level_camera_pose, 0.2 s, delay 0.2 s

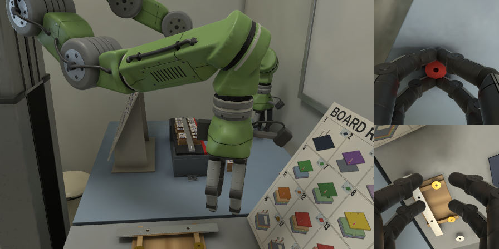R 71 303 452, 0 100 0, -24 0 -97, 28, tips 18 -22 147, 18 21 147, -18 22 147, -18 -22 147. L 258 420 1037, 0 100 0, -81 0 -59, 0, tips 18 5 146, 18 -7 146, -18 -7 146, -18 5 146. Base. Camera 434, 1 36 93, 100 -2 0
R518576363500600500476500403028t500500500i500500500m500500500r500500500 L565605509500600500419500441000t500500500i500500500m500500500r500500500 B500500500

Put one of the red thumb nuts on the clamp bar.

R518575363500600500476500403028t500501500 L565604509499600501419500441000t500493497i500508496m500509496r500492496
